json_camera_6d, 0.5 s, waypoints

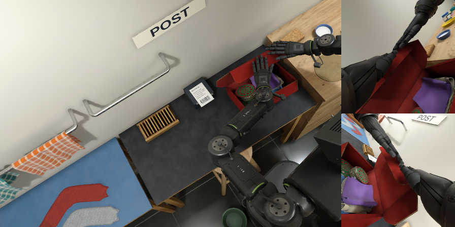R 515 -257 1411, -23 22 95, -96 -24 -17, 26, tips 47 87 62, 23 121 80, 2 130 84, -14 122 82, -33 103 72. L 425 -171 1398, 20 -14 97, 6 99 13, 25, tips 47 -87 62, 22 -120 81, 4 -129 86, -14 -122 81, -33 -104 71. Base. Camera 1502, -19 -34 -92
{"right": {"position": [0.515, -0.257, 1.411], "rotation": [-0.186, 0.946, -0.264, -0.956, -0.237, -0.175], "gripper": 0.026, "thumb": [0.047, 0.087, 0.062], "index": [0.023, 0.121, 0.080], "middle": [0.002, 0.130, 0.084], "ring": [-0.014, 0.122, 0.082], "little": [-0.033, 0.103, 0.072]}, "left": {"position": [0.425, -0.171, 1.398], "rotation": [0.978, -0.035, -0.204, 0.063, 0.989, 0.133], "gripper": 0.025, "thumb": [0.047, -0.087, 0.062], "index": [0.022, -0.120, 0.081], "middle": [0.004, -0.129, 0.086], "ring": [-0.014, -0.122, 0.081], "little": [-0.033, -0.104, 0.071]}, "base": [0.000, 0.000, 0.000]}

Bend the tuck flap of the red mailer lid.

{"right": {"position": [0.519, -0.251, 1.420], "rotation": [-0.218, 0.928, -0.302, -0.954, -0.268, -0.135], "gripper": 0.010, "thumb": [0.047, 0.087, 0.062], "index": [0.022, 0.107, 0.093], "middle": [0.007, 0.115, 0.097], "ring": [-0.014, 0.121, 0.082], "little": [-0.033, 0.103, 0.072]}, "left": {"position": [0.426, -0.170, 1.407], "rotation": [0.976, -0.041, -0.213, 0.063, 0.993, 0.097], "gripper": 0.022, "thumb": [0.047, -0.087, 0.062], "index": [0.022, -0.121, 0.081], "middle": [0.003, -0.124, 0.091], "ring": [-0.015, -0.113, 0.091], "little": [-0.033, -0.103, 0.072]}, "base": [0.000, 0.000, 0.000]}
